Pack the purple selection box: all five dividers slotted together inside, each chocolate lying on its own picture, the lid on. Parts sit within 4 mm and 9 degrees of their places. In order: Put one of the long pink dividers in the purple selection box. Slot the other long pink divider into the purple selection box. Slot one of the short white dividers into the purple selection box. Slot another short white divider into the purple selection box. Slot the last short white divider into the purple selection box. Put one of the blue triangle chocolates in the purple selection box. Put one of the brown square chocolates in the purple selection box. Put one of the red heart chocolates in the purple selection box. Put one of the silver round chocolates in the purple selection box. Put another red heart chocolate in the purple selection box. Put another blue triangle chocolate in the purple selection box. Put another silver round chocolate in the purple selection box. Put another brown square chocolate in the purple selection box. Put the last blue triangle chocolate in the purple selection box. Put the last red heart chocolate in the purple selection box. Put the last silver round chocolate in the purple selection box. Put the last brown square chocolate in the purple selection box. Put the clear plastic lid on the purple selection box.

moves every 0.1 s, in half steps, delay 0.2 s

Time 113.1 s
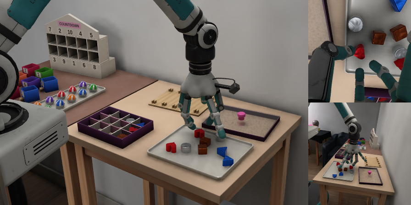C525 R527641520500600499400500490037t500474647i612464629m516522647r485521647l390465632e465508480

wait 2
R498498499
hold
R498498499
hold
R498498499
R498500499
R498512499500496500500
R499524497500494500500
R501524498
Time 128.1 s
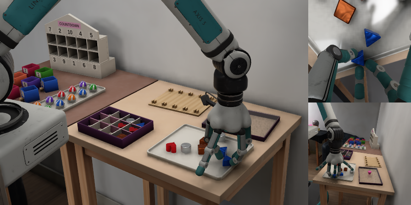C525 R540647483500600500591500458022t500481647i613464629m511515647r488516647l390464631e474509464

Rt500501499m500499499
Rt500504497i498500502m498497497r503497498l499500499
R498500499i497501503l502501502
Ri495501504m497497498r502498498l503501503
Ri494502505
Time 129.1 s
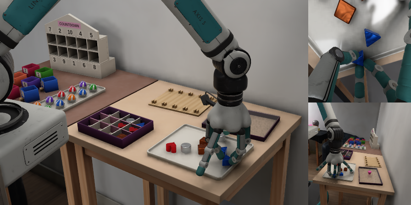C525 R540646483500600500591500458016t500485647i605466636m509512647r489514647l392465634e474509464

R461464520501516498500i498501501r502497498l504501503
R424476539500526500500
R405484548500528500500
R399488552500526500500
R399492552502526501500
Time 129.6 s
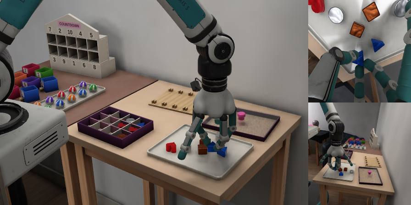C525 R529639489500600500583500445016t500485647i601467638m509512647r489514647l397467637e465502465

R399494552502524501500
R398496554500524500500
R398496554499524502500
R399496552501524503500
R399498552502524501500
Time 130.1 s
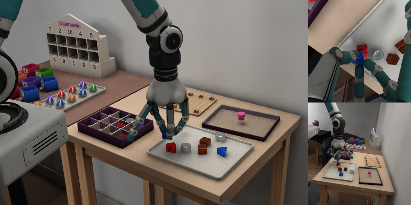C525 R501637504501600500568499427016t500485647i601467638m509512647r489514647l398467638e450494470

R399500552502524501500
R402500551501526503500
R410502546501526503500
R423504541502524501500
R446510529502520501500
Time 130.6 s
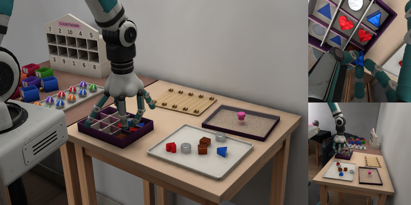C525 R474637519500600500549499413016t500485647i601467638m509512647r489514647l398467638e437491474

R467514516501514503500
R486518507501508503500
R497518501
R501514498
R501508498
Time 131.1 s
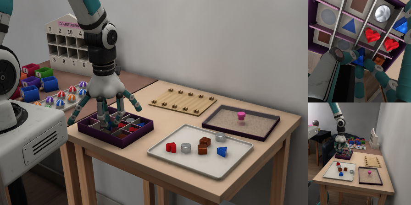C525 R463641525500600500536500407016t500485647i601467638m509512647r489514647l398467638e434492479

hold
R501500498
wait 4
R502498496m497498499r503498498
hold
R502500496
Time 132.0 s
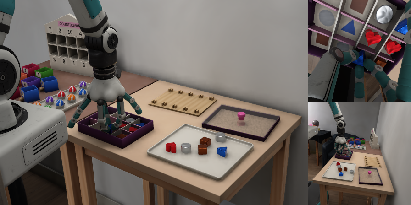C525 R463643525500600500536500407016t500485647i601467638m509512647r489514647l398467638e435493481

hold
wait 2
Rt500501499m498499499r502498499
Rt500499500m500499500r500499500
Rm500501500r500501500
Rm501501500r500501500
